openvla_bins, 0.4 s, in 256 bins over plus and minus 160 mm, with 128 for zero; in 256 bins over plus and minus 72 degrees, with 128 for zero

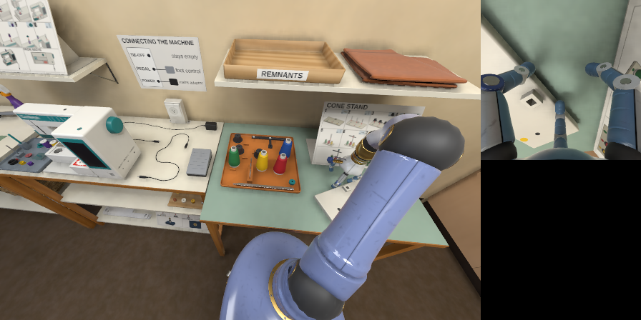R 447 82 764, -3 58 82, 65 -61 45, 81, tips 0 -50 147, 41 24 147, -42 23 147. Base. Camera 1470, 0 -64 -77

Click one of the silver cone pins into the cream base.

91 96 104 127 125 124 146 128 130 128 128 128 128 133 131 128 128 128 128
